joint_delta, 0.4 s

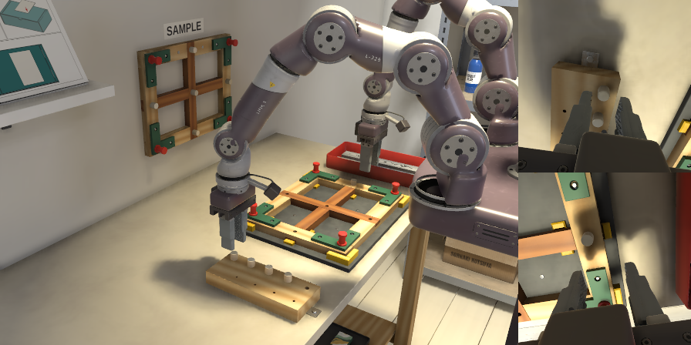R joints -7 17 26 121 1 15 7, 347 -150 87, 0 0 -100, 0 -100 0, 46. L joints 25 29 34 85 0 33 -25, 431 361 66, 0 -1 -100, 0 -100 1, 30. Torso joints 708. Base. Camera -148 1135 647, 51 -76 -40, -83 -56 2

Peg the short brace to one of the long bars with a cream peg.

R499500500500498500502500 L503503499497498501499500
